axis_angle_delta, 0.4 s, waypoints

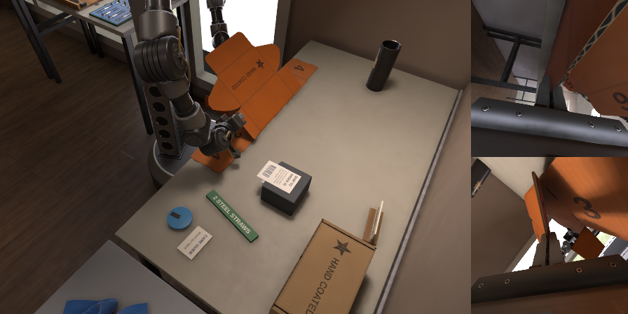R 314 -351 76, 22 93 -31, -64 -10 -76, 3. L 239 -79 2, 44 -90 0, -1 0 100, 3. Base. Camera 463 -1210 884, -12 64 -76, 98 20 1

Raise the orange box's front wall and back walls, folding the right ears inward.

right position: 1.7 -1.0 0.9; rotation: 0.53 0.81 -0.25 17.5; gripper: 0.0
left position: 0.0 0.1 0.0; rotation: -0.58 0.54 0.62 0.6; gripper: 0.0
base: 0.0 0.0 0.0
